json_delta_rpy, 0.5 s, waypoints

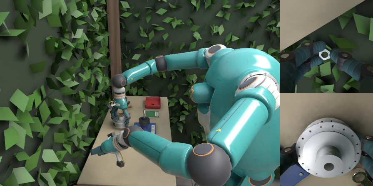R 529 -186 27, 0 1 -100, 76 -65 -1, 67, tips 0 -43 145, 12 40 146, -12 42 146. L 569 164 93, 66 -44 -61, 67 71 22, 6, tips 0 13 145, 12 -9 147, -12 -12 146. Base. Camera 355 895 652, 6 -92 -39, -100 -6 -1

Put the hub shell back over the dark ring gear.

{"right": {"position": {"x": -5.9, "y": 1.4, "z": 122.6}, "rotation": {"roll": 0.0, "pitch": -0.1, "yaw": 0.0}, "grip": 0.41, "thumb": {"thumb_x": 0.0, "thumb_y": 20.0, "thumb_z": -3.3}, "index": {"index_x": 0.0, "index_y": -17.8, "index_z": -2.5}, "middle": {"middle_x": 0.0, "middle_y": -18.9, "middle_z": -2.5}}, "left": {"position": {"x": -0.4, "y": 0.0, "z": 0.3}, "grip": 0.00, "thumb": {"thumb_x": 0.0, "thumb_y": -8.0, "thumb_z": -3.1}, "index": {"index_x": 0.0, "index_y": 5.9, "index_z": -2.5}, "middle": {"middle_x": 0.0, "middle_y": 6.7, "middle_z": -2.7}}, "base": {"forward": 0.0, "left": 0.1, "turn_left": 0.0}}
